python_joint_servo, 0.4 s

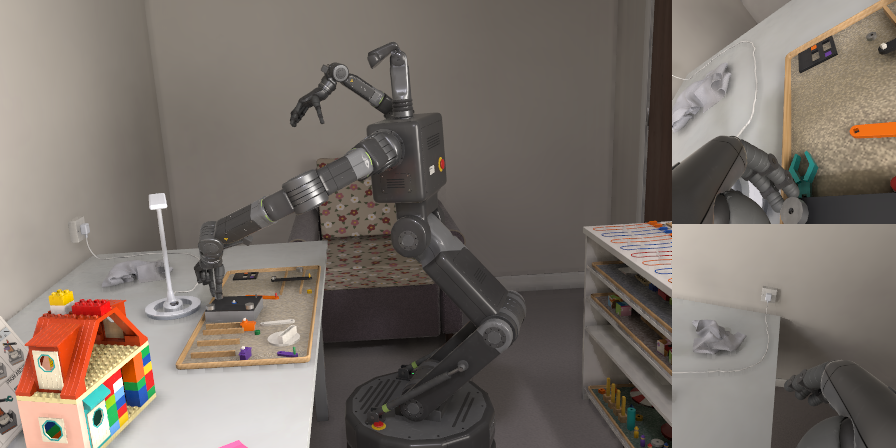R joints 106 61 -64 102 -82 82 -133, 462 -226 478, -5 41 -91, 99 12 0, 96, tips 15 -12 123, 21 106 124, 4 106 125, -13 107 122, -28 104 102. L joints 58 78 -79 74 128 -47 -71, 438 493 58, 0 0 -100, -71 70 0, 19, tips 14 -30 124, 24 -66 127, 5 -62 125, -10 -43 56, -22 -42 51. Torso joints 285. Base. Camera -648 1992 696, 41 -88 -24, -91 -40 -7
right.servo_j([1.844, 1.067, -1.109, 1.785, -1.425, 1.439, -2.317])
right.gripper.move(0.096)
right.move_thumb(0.015, -0.012, 0.123)
right.move_index(0.021, 0.106, 0.124)
right.move_middle(0.004, 0.106, 0.125)
right.move_ring(-0.013, 0.107, 0.122)
right.move_little(-0.028, 0.104, 0.102)
left.servo_j([1.018, 1.356, -1.384, 1.299, 2.232, -0.813, -1.235])
left.gripper.move(0.019)
left.move_thumb(0.014, -0.030, 0.124)
left.move_index(0.024, -0.066, 0.127)
left.move_middle(0.005, -0.062, 0.125)
left.move_ring(-0.010, -0.043, 0.056)
left.move_little(-0.022, -0.042, 0.051)
torso.move(0.285)
base.move(0.000, 0.000, 0.000)

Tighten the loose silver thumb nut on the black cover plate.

left.servo_j([1.028, 1.440, -1.455, 1.501, 1.948, -0.529, -0.639])
left.gripper.move(0.034)
left.move_thumb(0.015, -0.022, 0.124)
left.move_index(0.023, -0.073, 0.126)
left.move_middle(0.006, -0.073, 0.125)
left.move_ring(-0.010, -0.042, 0.058)
left.move_little(-0.022, -0.041, 0.055)
